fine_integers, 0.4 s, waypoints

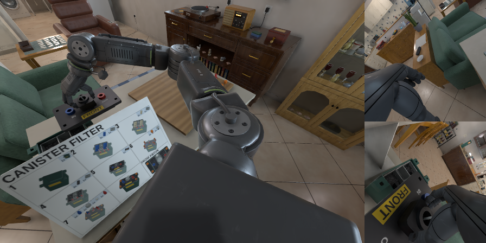R 593 -238 1054, 23 -11 -97, 32 95 -4, 50, tips 14 9 105, 20 71 105, 5 71 105, -8 36 47, -18 35 43. L 515 242 1244, 0 0 -100, -100 0 0, 81, tips 13 10 103, 18 -89 104, 3 -90 105, -11 -90 102, -24 -88 86. Base. Head -63 52. Camera 89 -68 1406, 28 -55 -78, -89 -45 0
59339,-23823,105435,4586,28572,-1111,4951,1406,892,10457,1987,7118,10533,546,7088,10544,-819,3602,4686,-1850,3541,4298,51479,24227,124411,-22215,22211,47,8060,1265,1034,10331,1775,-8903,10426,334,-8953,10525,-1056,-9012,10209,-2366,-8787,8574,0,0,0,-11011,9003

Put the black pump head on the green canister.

61043,-14747,103457,4786,28358,-1208,3462,1618,5091,8971,1769,4779,10121,491,4771,9898,-823,3613,4661,-1827,3546,4306,51445,24320,124363,-22222,22219,30,8060,1265,1033,10331,1775,-8903,10426,334,-8953,10525,-1056,-9012,10209,-2367,-8787,8574,3,-1,-4,-10993,9006
